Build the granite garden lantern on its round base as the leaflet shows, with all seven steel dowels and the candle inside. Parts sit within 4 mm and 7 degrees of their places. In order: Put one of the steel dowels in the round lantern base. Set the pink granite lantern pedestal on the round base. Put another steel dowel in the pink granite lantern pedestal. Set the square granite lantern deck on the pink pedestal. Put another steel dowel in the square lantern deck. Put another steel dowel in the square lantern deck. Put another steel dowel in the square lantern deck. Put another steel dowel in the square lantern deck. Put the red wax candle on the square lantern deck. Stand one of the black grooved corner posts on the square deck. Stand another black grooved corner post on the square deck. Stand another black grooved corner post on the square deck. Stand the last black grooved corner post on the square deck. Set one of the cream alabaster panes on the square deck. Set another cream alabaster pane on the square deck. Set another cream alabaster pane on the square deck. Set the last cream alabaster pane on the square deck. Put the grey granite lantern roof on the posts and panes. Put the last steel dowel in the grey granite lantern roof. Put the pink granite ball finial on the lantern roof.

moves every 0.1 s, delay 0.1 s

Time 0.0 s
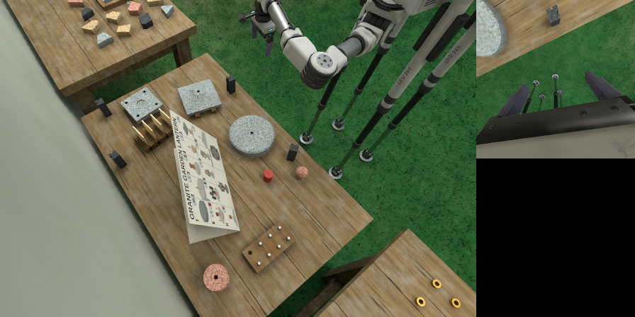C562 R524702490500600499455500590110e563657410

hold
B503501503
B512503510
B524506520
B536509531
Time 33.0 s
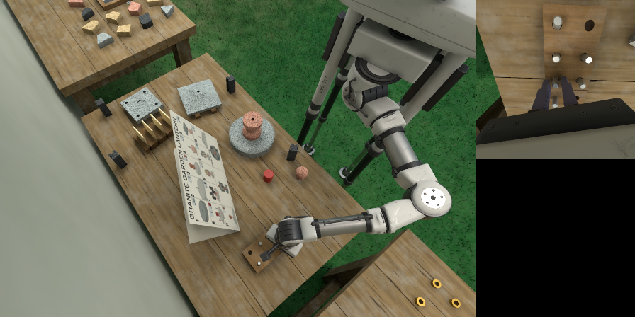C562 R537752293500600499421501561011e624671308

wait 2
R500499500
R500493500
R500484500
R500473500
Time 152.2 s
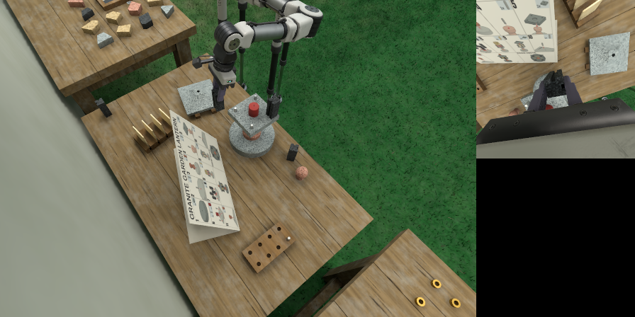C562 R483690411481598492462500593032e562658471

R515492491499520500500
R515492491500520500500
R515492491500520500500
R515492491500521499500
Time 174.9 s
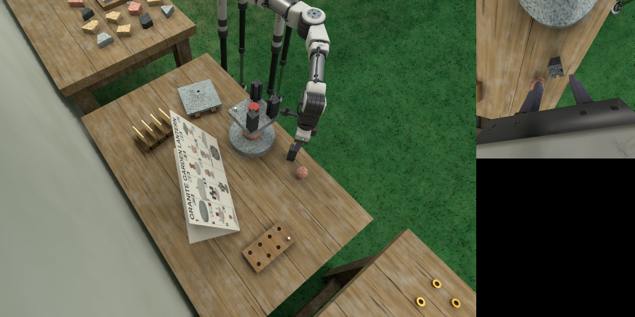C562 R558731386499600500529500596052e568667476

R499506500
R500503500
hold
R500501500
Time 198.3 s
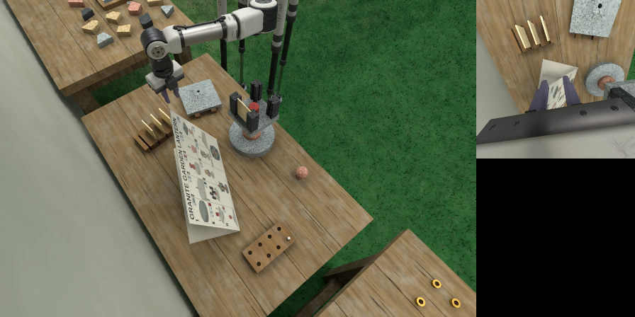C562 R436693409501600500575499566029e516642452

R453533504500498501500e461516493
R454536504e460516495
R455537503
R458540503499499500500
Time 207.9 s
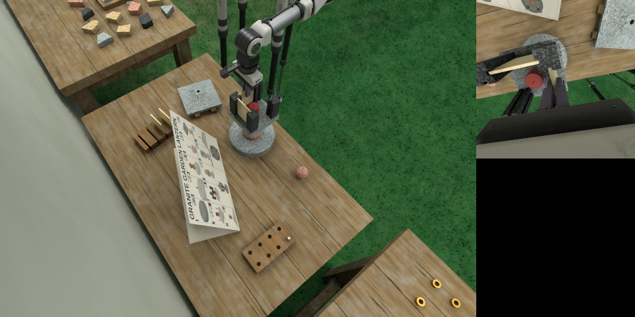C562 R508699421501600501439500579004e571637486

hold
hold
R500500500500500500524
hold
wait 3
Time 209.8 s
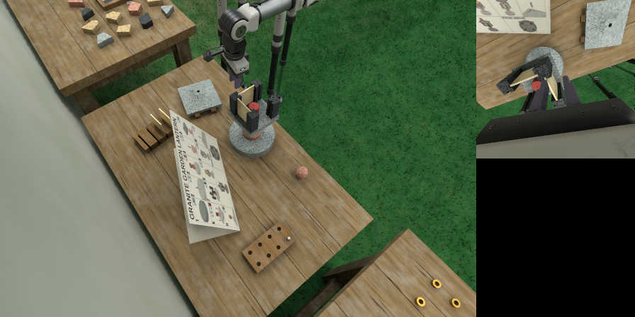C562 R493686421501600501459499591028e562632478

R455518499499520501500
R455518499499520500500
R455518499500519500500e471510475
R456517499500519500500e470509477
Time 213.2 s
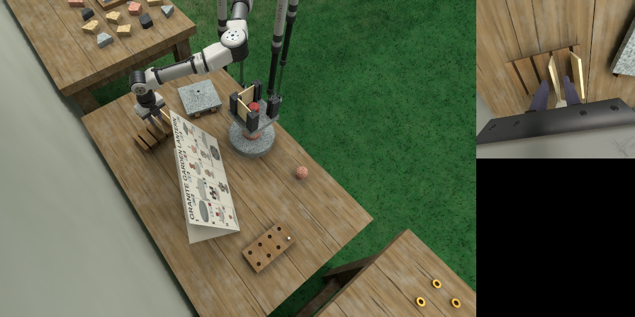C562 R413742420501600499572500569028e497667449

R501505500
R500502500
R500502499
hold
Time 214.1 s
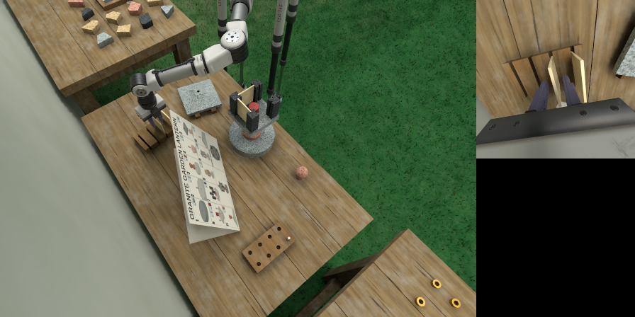C562 R413743420501600499572500569020e497668449

hold
hold
hold
R500498500
R500489500e502490500
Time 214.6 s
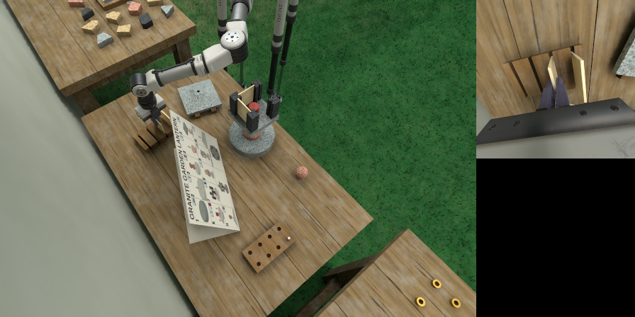C562 R413743420501600499572500569005e497668449

R501478500
R503464500
R507455501
R516450500500501500500e518474500
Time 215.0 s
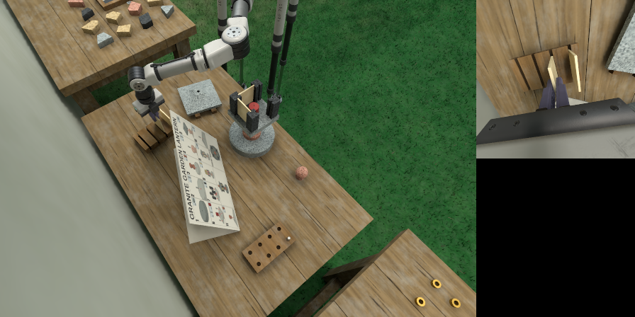C562 R414731420500600499572500569004e500661449

R527452500e526472501
R537457500501501500500e534474503
R542462500501501500500e541478506
R546465499e542480508
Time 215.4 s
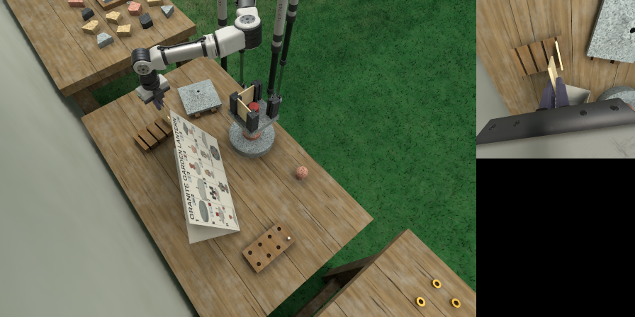C562 R427713420500600499573500568004e513650450

R546465499500502500500e541481510
R547465500e540482512
R546465500501502499500e538483514
R546465500e536482516
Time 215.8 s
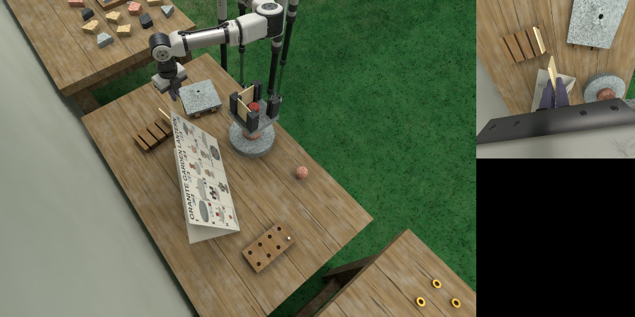C562 R446699420500600499574500567004e530643455

R545465500500501500500
R546465500500501500500
R546465499500502500500
R546465499e530486521
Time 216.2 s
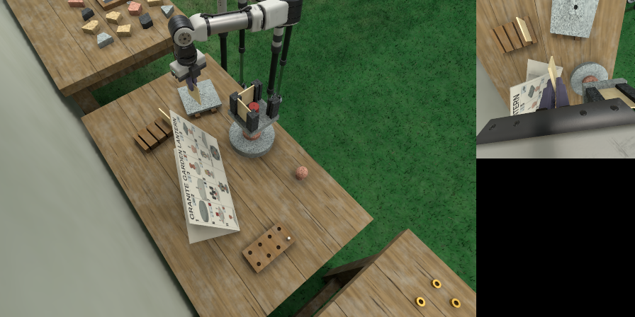C562 R464685419500600499576500565004e544638462

R546466499e528485522
R547467500501501499500e527486523
R549469500501502500500e526490522
R551473499500502500500e527493524
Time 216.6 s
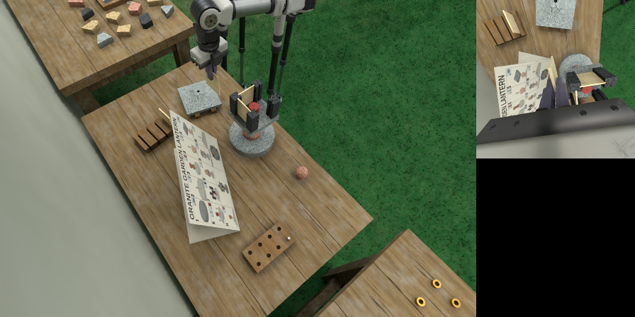C562 R483672419500600500577500564004e555632471

R553477499e526496524
R554482500500501499500e525498524
R555485500500502500500e524500524
R556490499e523502524
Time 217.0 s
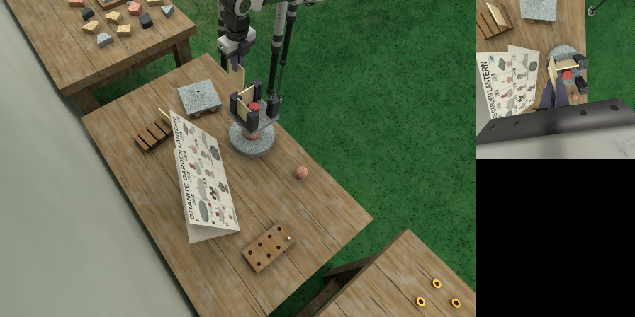C562 R504664419500600500578500562004e565631481

R555496499500501500500e522506523
R547511500500501499500e519503522
R536525500e517501522
R521527500e511502514
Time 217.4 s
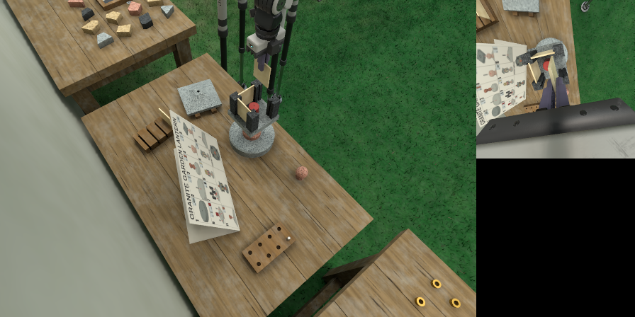C562 R523667419500600500579500561004e573633491

R509521500e506506506
R501513499e503506501
R500507500e501503500
R500502500
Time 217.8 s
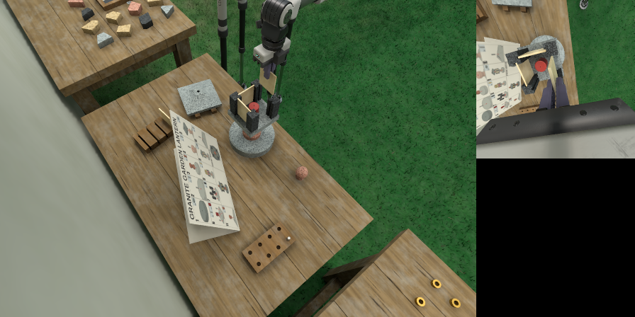C562 R526673419500600500579500561004e575635492

R500502500
R500501500
hold
hold
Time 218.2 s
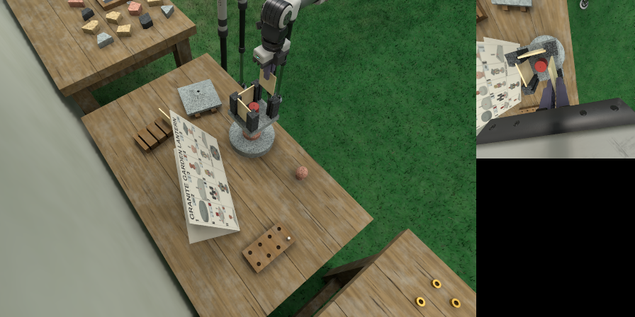C562 R526674419500600500579500561004e575635492

hold
R500501500501501500500
R499503500501502500500
R499505500
R499506500
R499506500500501500500
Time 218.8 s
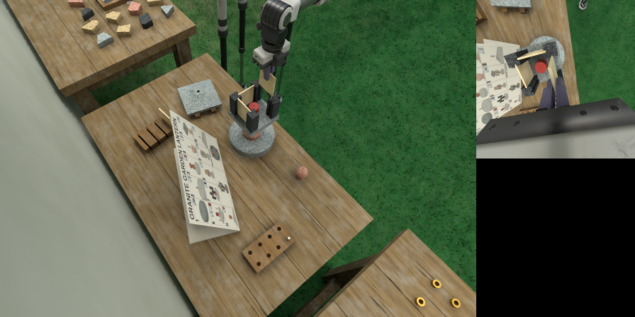C562 R525675419500600501580499560004e575636492

R500506500
R500506500
R500506500
R500505500
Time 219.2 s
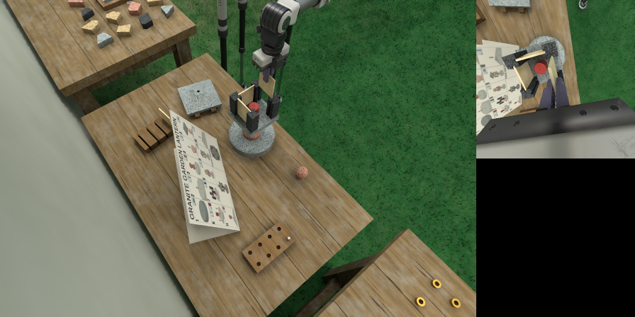C562 R525678419500600501581499559004e576638492

hold
hold
hold
R500508500
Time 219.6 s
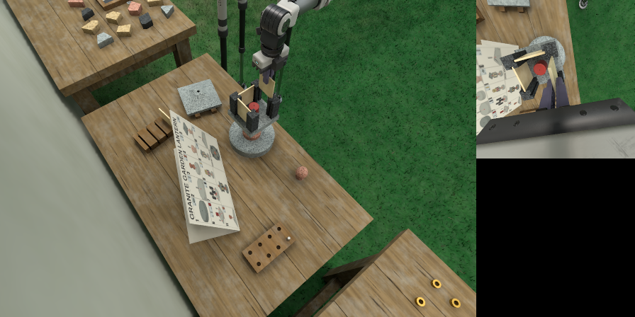C562 R525679419500600501581499559004e576638492

R500517500e502505500
R500526500e503509500
R500528500500500499500e503511500
R500530501e503514499
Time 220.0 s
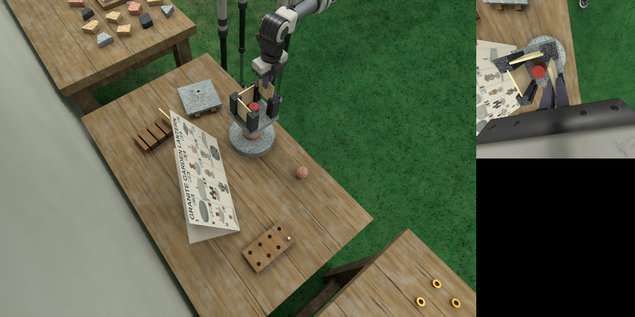C562 R525688419501600501581499559004e577642492

R500529500e503512500
R501524500500499500500
R501520501
R500511501
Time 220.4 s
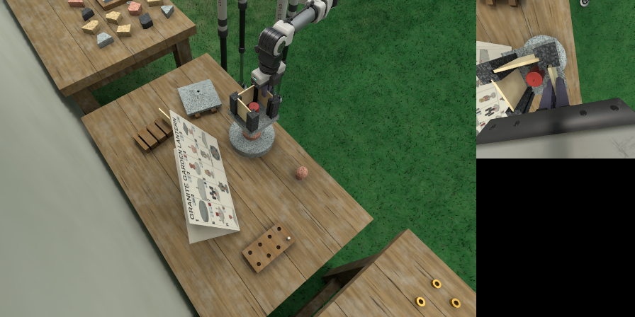C562 R525698419501600501580499560004e578646492

hold
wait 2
R500500500500500500524
hold
hold
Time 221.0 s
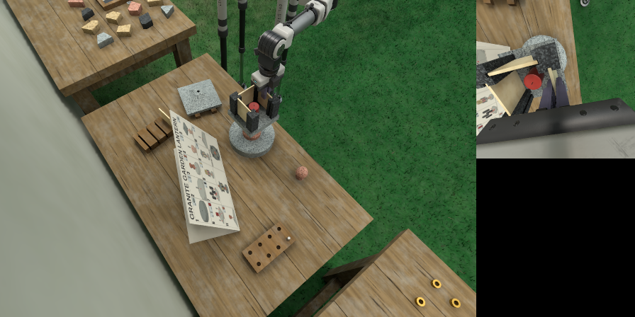C562 R525699419501600501580499560004e578647492

hold
hold
hold
R500494500
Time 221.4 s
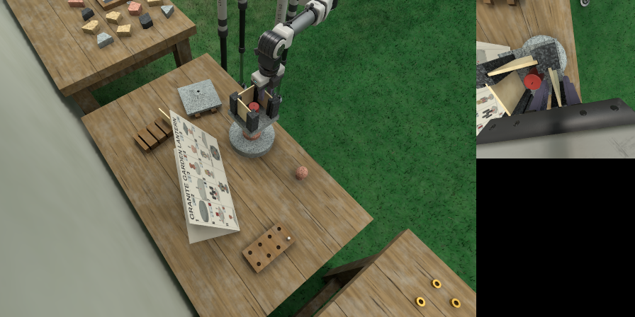C562 R525699419501600501580499560028e578647492

R500485500
R495474500
R486465501e491480494
R471467502e486479488
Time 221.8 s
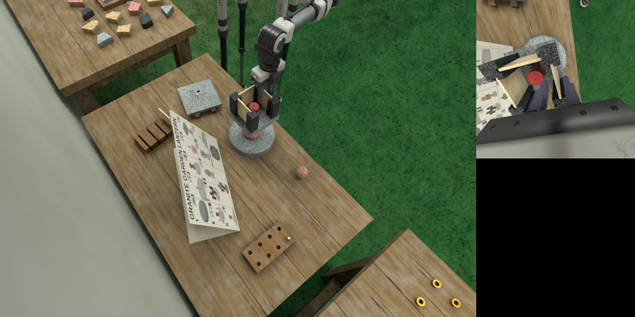C562 R523690419501600501580499560028e577643491

R457480504500499500500e482485481
R447495505501498500500e479492476
R444504504500498500500e477495474
R444510504500498500500e476499473
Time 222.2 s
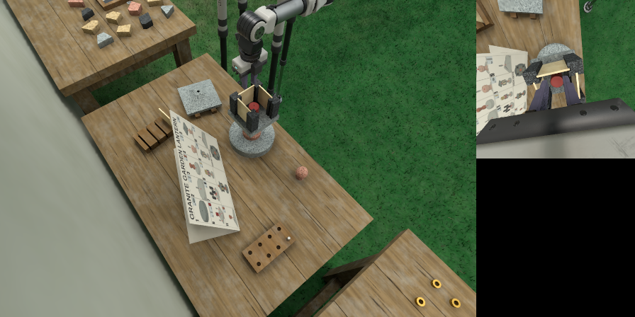C562 R504685421501600501579498561028e569638482

R445514505500498501500e475502473
R445517505500498501500e473503473
R447519505500498501500e472505474
R447521504500498500500e468506473
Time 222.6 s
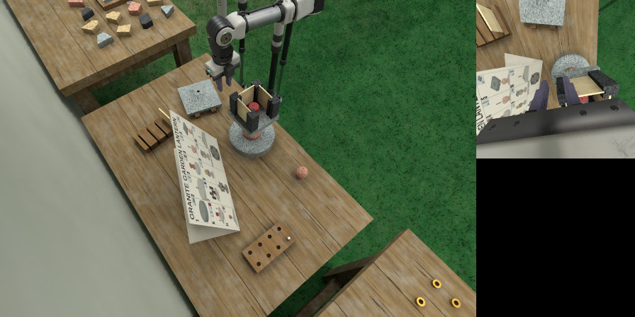C562 R482692423501600501577499563028e558639471

R448523504500498500500e467508474
R448523504500498501500e465509475
R448522505500498501500e464508477
R448522504e461509478
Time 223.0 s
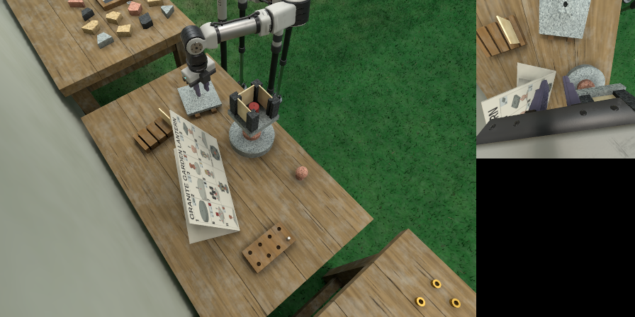C562 R461701424501600501575499566028e544642461

R448523505499498500500e460510480
R448523504e458511482
R448522504500498501500e456510484
R449524504500498501500
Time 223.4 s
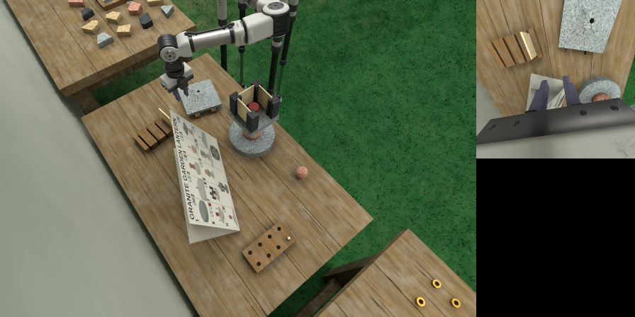C562 R440710426501600501574499567028e527646453

R450527504
R458532504499499500500
R469538502e470520494
R482537501500499501500e483517497
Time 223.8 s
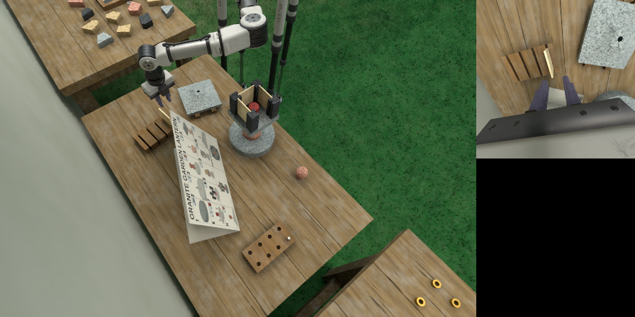C562 R423723428501600500573499569028e511654450

R492529500500499501500e491515498
R498518500e497509499
R499509500e501504500
R500504500e501503500
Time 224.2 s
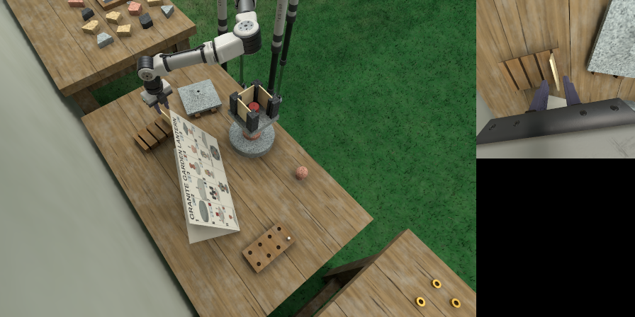C562 R421731428500600500572500569028e508658449

R500502500
R500501500
hold
hold
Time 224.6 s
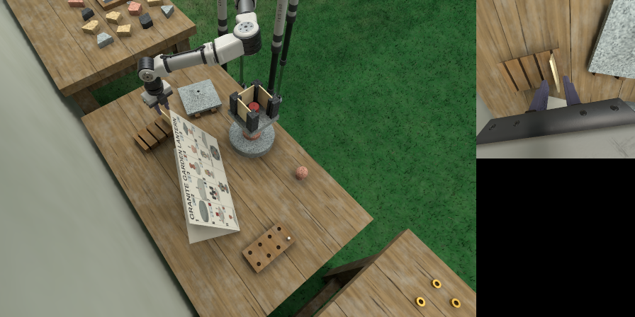C562 R421732428500600500572500569028e508658449

hold
R500506500
R500513500499500499500
R500521500
R499523500
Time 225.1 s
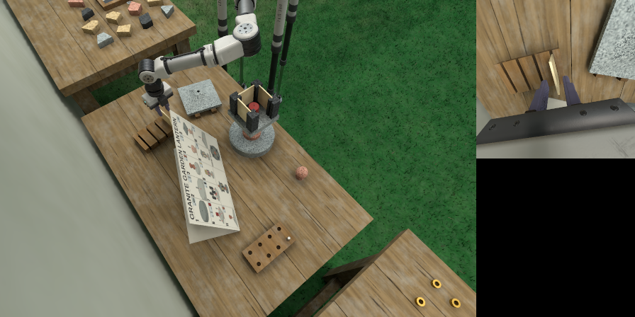C562 R421737428501600500572500569028e508661449

R500519500
R500513500
R500507500e499500500
R500504500
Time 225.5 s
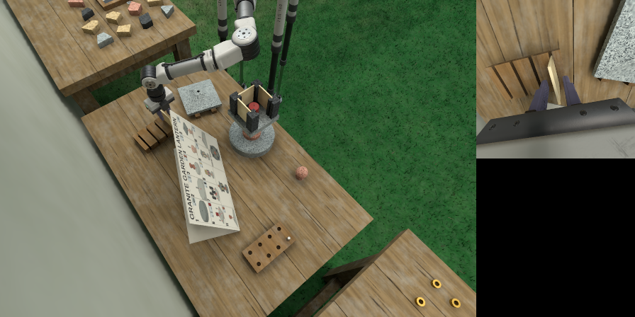C562 R421743428501600500572500569028e507664449

R500502500
R500502500
hold
hold
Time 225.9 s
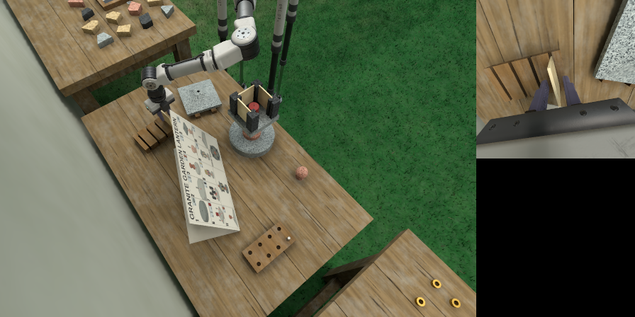C562 R421743428501600499572500569028e507664449

hold
R500500500500500500471
hold
hold
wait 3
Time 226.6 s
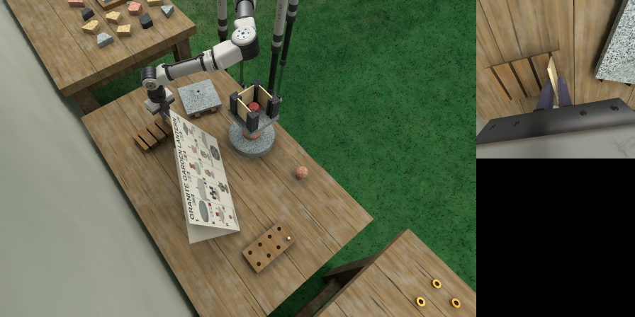C562 R421743428501600499572500569005e507664449

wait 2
R500495500
R500486500
R501472500
R503459499500499500500e507478501
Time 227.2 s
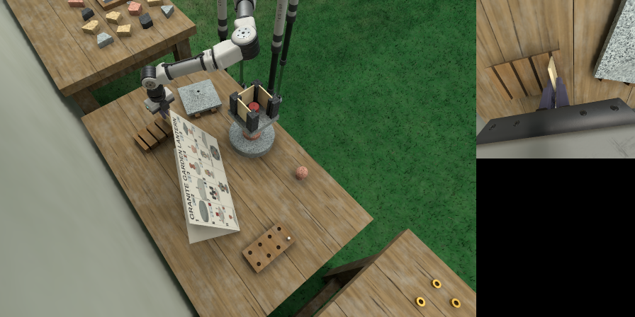C562 R421740428501600499572500569005e508662449

R510451498500496500500e512473502
R519449495500492500500e520471504
R528453493500489500500e528474506
R536458491500486500500e532476508
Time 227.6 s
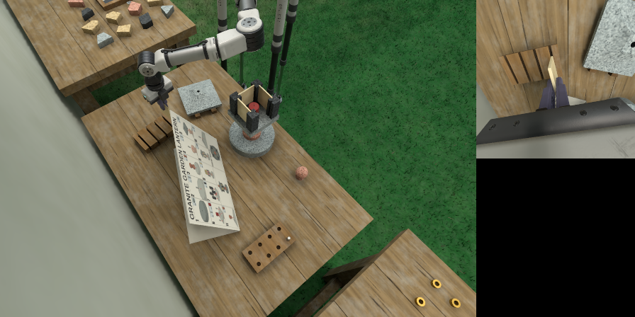C562 R426721427501600499567500574004e515651450

R540462490500484500500e535478510
R542463490501483500500e535479512
R542463489501483500500e533480513
R543464489501483499500e532481515
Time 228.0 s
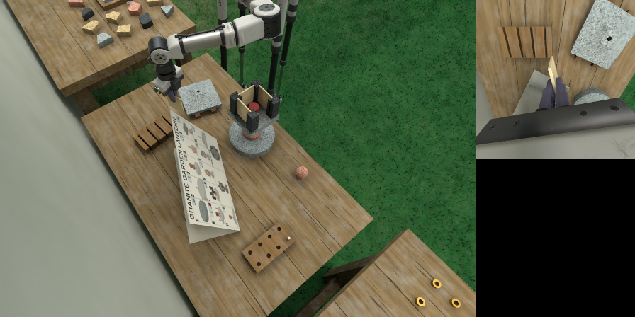C562 R442705423500600499549501587004e529642455

R542464489500482500500e530481516
R542464490500482500500e528481517
R542463490500483500500e526481518
R542463489501483500500e523482518
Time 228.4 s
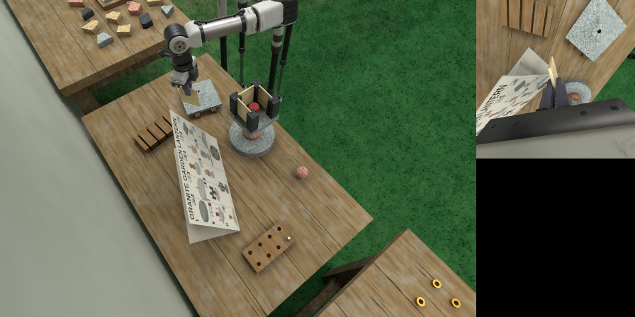C562 R459691418500600499526501596004e541635462

R542464489501483500500e521482519
R542465489500483500500e520483519
R544466489500482499500e518484519
R546468488500481499500e517486518
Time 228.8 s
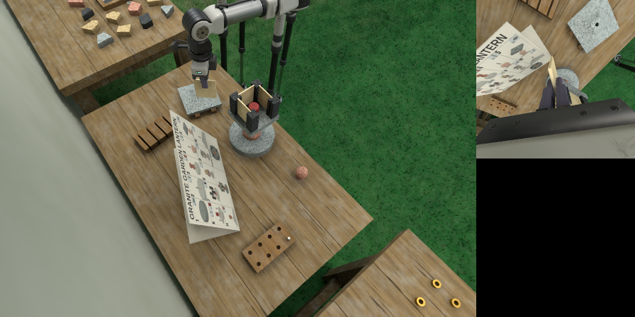C562 R476677414500600500503500600004e549628469

R547473488501481500500e516488518
R548477488500481500500e516490517
R548482488500480500500e515492517
R548486487500480500500e513494515
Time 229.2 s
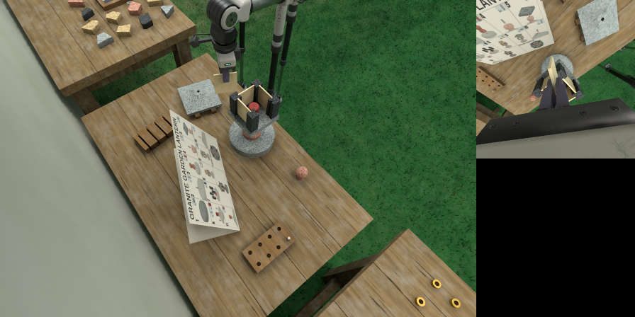C562 R495666409500600500476500597004e555624476

R548491487500480500500e512497513
R549496487500480500500e512499511
R545506488500482500500e512503509
R537520490500485500500e513509507
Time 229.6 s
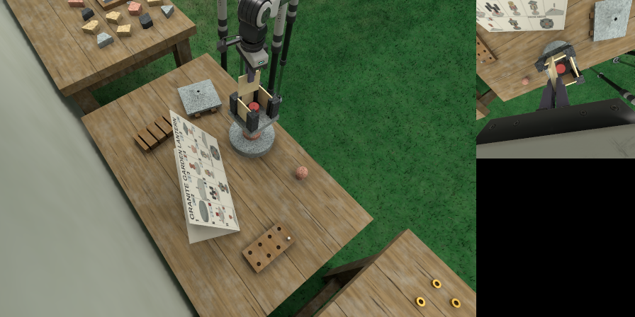C562 R514663404499600500450500587004e560623481

R525528493500489500500e511512504
R513525497
R504516499
R500509500
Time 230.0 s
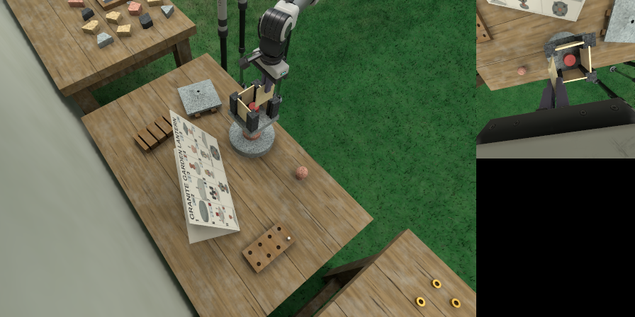C562 R523672402499600500440499580004e564628482

R500504500
R500502500
R500501500
hold
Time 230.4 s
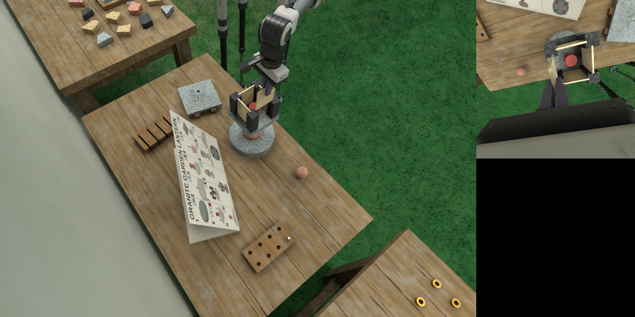C562 R523674402499600500440500580004e564628482

hold
hold
R500501500500499500500
R500503500501498499500
R500505500501498499500
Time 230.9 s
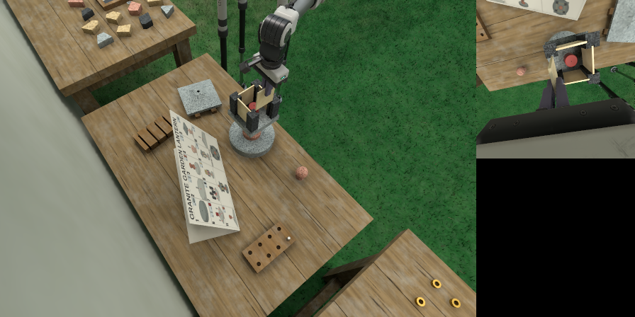C562 R523675402500600500439499579004e564629482

R499505500
R500505500
R500505500
R500506500
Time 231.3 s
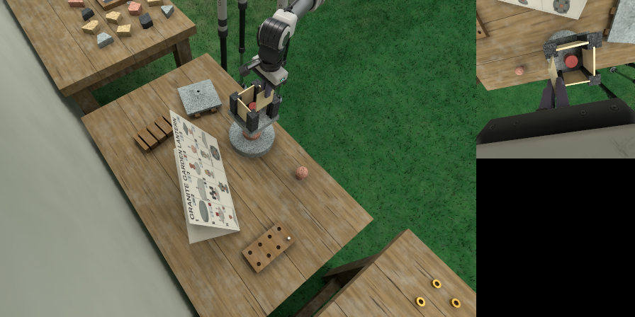C562 R523677402500600501438499579004e564629481

R500506501
R500504501
hold
R500500500
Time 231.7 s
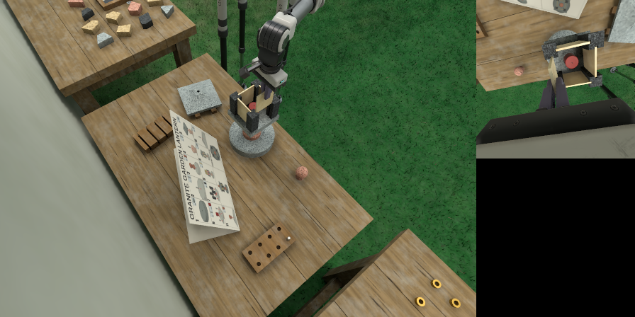C562 R523679402500600501438499579004e565630482

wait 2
R500508500
R500517500e502505499
R500526500501499500500e504510499
R500528500e504511498
